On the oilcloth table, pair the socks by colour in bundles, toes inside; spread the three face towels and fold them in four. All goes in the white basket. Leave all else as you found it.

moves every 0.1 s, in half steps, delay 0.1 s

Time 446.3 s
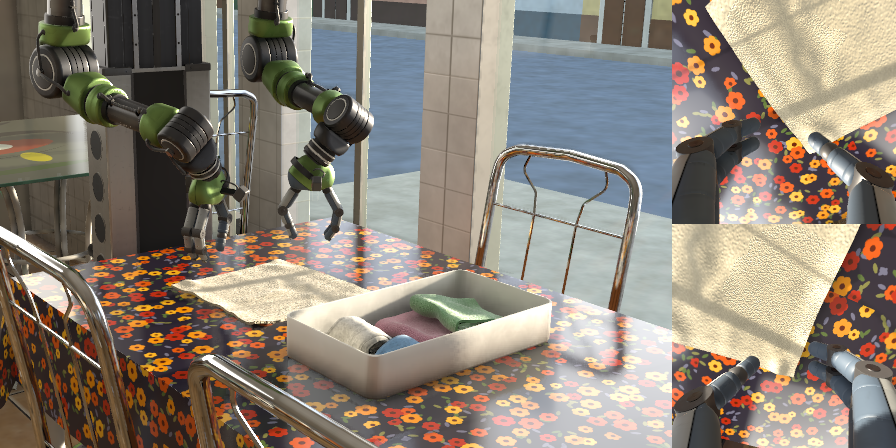C515 R446626687500600500460500409053t500465646i512535647m488534647e373550723 L492626719500600500400500494052t500535646i512466646m488466646e466549791

R509504486500464500500 L504502489500528502500
R509504486500464500500 L502504488500528502500
R509506486500462500500 L502506488498530500500
R509504486500464500500 L502506488500530500500
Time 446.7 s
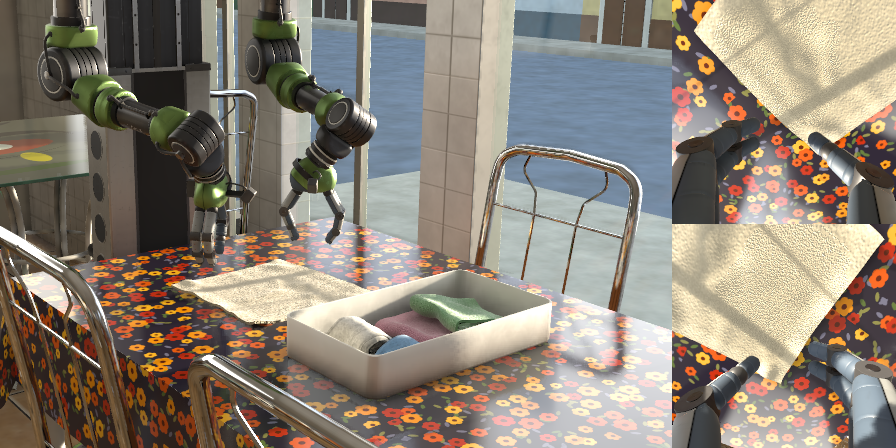C515 R447627684500600500480500402053t500465646i512534647m488534647e378550719 L493627717500600500401499511052t500535646i512466646m488466646e469550787

R507506485500464500500 L502506488500530500500
R507506487500464500500 L504506489500528500500
R509506488500464500500 L504508491500530500500
R509508488500464502500 L504508491500530500500
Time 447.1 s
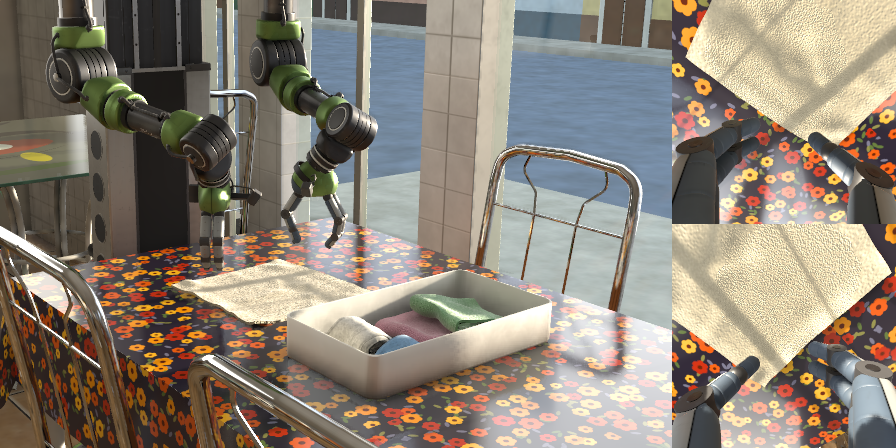C515 R449628681500600500502500400053t500465646i512534647m488534647e384551715 L493628714500600500404500529052t500535646i512466646m488466646e471550783

R509508488500464500500 L502508490500530500500
R507510487498464498500 L502508490496530499500
R507510487497464495500 L502510490495530497500
R504512489496464497500 L502512492493530496500
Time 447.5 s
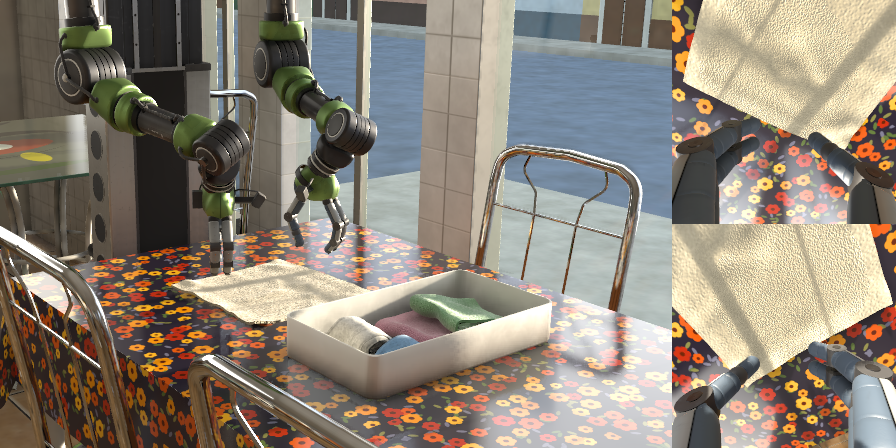C515 R451630679500600500524500403053t500465646i512534647m488534647e388550711 L494630712500600500411500546052t500535646i512466646m488466646e473551779

R506514489496464497500 L504514491493530496500
R508518489498462500500 L504518491495530497500
R508520489498464500500 L504520491496530497500
R506520489500466502500 L504520491502528498500
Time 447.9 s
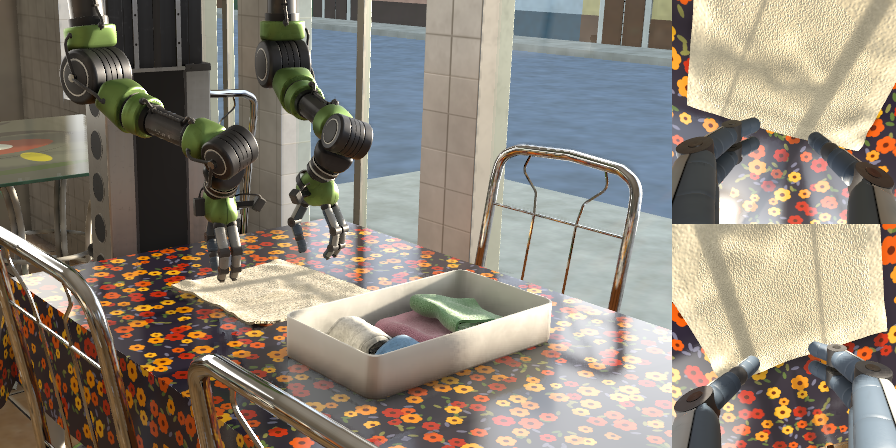C515 R452633677502600499545498411053t500465646i512534647m488534647e392550709 L495633711501600495421504562052t500535646i512466646m488466646e474551778

R504518489500470502500 L504518493504526501500
R504514493502476502500 L501514494504522501500
R503510495501482504500 L500510498502516500500
R500506498501488504500 L498506498
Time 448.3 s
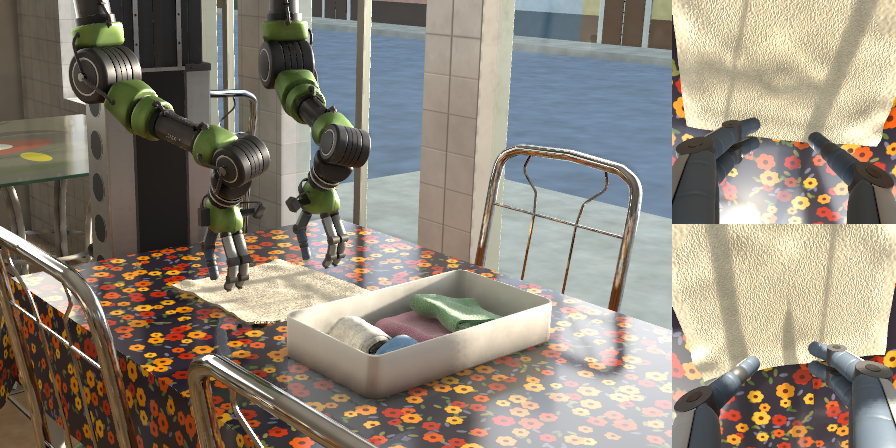C515 R453636675501600499561498421053t500465646i512534647m488534647e396549706 L496636709500600497432503574052t500535646i512466646m488466646e476551773

L500502500
hold
R500498502
hold
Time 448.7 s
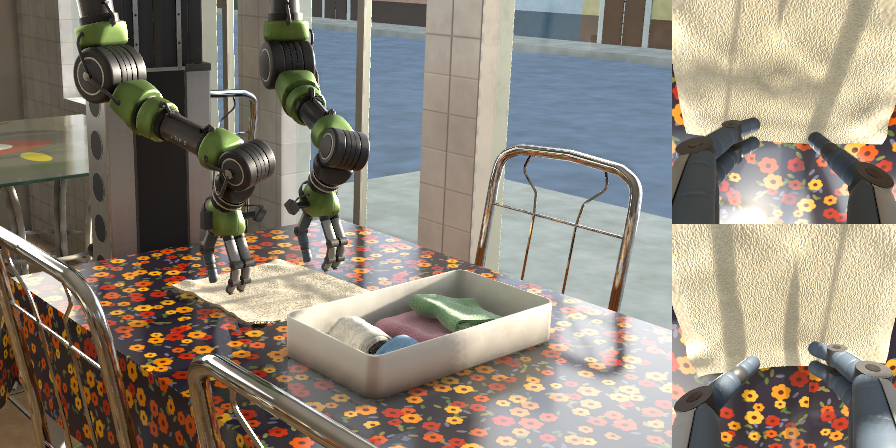C515 R454637674499600500565500424053t500465646i512534647m488534647e399549705 L496637709500600497435503576052t500535646i512466646m488466646e477550772

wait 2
R500506500 L500506502502502500500
R500512500500502498500 L500512500
R500522498 L500522498504502499500
R500526498 L501526496504502499500
